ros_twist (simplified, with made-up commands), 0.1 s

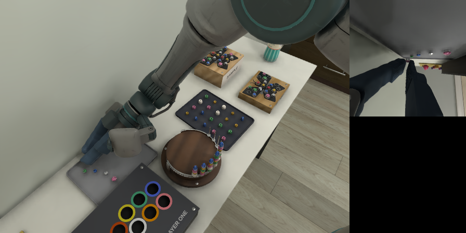R 723 -37 41, 49 71 -51, -76 63 17, 7. Base. Camera 410 145 565, 25 -58 -78, -92 -39 0

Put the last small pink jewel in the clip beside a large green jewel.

twist: {linear: {x: -0.115, y: -0.137, z: 0.100}, angular: {x: 0.00, y: 0.00, z: 0.00}}
gripper: {position: 0.008}
cmd_vel: {linear: {x: 0.000, y: 0.000}, angular: {z: 0.00}}
